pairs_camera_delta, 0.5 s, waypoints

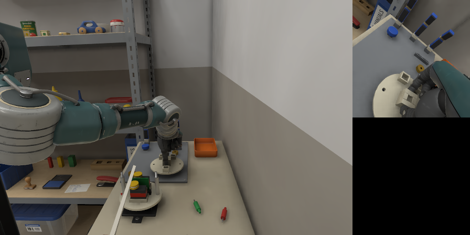R -33 141 733, 5 95 30, 6 -30 95, 12, tips 15 27 124, 16 64 125, 7 44 70, -10 40 62, -21 39 56. Base. Camera 397, -4 -95 -30

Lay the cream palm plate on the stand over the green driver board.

position x=-21 y=-69 z=-67 grip=-12 thumb thumb_x=+2 thumb_y=+18 thumb_z=-5 index index_x=+2 index_y=-16 index_z=-5 middle middle_x=+0 middle_y=+0 middle_z=-5 ring ring_x=+0 ring_y=+1 ring_z=-5 little little_x=+0 little_y=+1 little_z=-3
